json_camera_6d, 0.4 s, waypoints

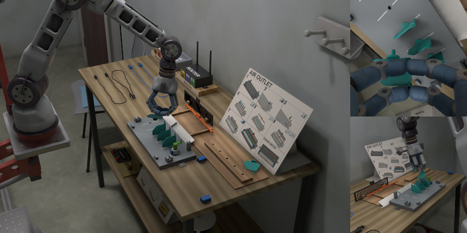R -52 -10 1635, -15 92 37, 97 21 -14, 0, tips 19 -8 130, 18 5 130, -18 7 131, -18 -7 131. Base. Camera 980, -1 -85 -52
{"arm": {"position": [-0.052, -0.010, 1.635], "rotation": [0.212, -0.335, 0.918, 0.966, 0.215, -0.145], "gripper": 0.000, "thumb": [0.019, -0.008, 0.130], "index": [0.018, 0.005, 0.130], "middle": [-0.018, 0.007, 0.131], "ring": [-0.018, -0.007, 0.131]}, "base": [0.000, 0.000, 0.000]}

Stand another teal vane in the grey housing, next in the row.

{"arm": {"position": [-0.072, -0.023, 1.670], "rotation": [-0.037, 0.065, 0.997, 0.999, -0.026, 0.038], "gripper": 0.000, "thumb": [0.019, -0.006, 0.130], "index": [0.018, 0.002, 0.129], "middle": [-0.018, 0.005, 0.129], "ring": [-0.018, -0.004, 0.129]}, "base": [0.000, 0.000, 0.000]}
